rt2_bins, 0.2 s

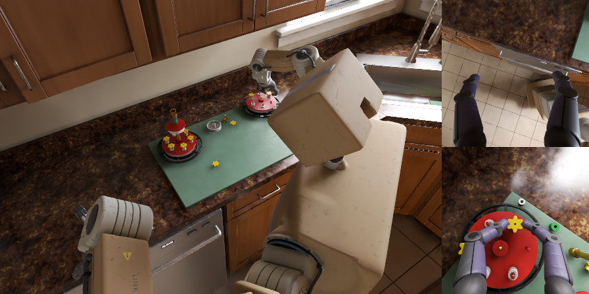R 417 -692 80, 3 -59 -81, -100 -6 0, 22, tips 0 -20 145, 0 18 146. L 407 349 295, 47 -8 -88, -17 -98 0, 126, tips 0 75 146, 0 -74 147. Base. Camera 4 473 917, 37 -61 -70, -87 -49 -4

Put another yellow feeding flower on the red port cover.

0 128 128 128 128 128 128 241 128 122 130 128 136 132 128 128 128 128 128 128 0 128 128 128 128 128 128 128 128 128
